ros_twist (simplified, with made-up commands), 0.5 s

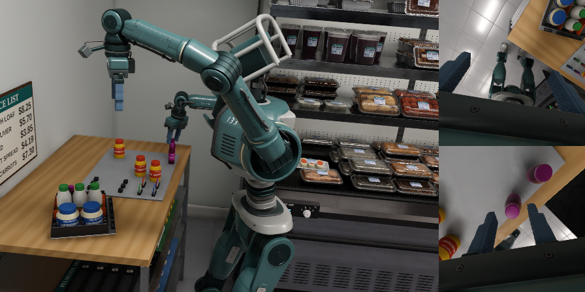R 173 -608 129, 12 -16 -98, -80 -61 0, 43. L 481 124 520, 0 0 -100, 0 -100 0, 110. Base. Camera 573 1338 850, -29 -89 -35, -96 28 7

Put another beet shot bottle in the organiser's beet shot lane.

right_twist: {linear: {x: 0.001, y: -0.001, z: -0.034}, angular: {x: 0.00, y: 0.00, z: 0.01}}
right_gripper: {position: 0.013}
left_twist: {linear: {x: 0.000, y: 0.000, z: 0.000}, angular: {x: 0.00, y: 0.00, z: 0.00}}
left_gripper: {position: 0.110}
cmd_vel: {linear: {x: 0.000, y: 0.000}, angular: {z: 0.000}}
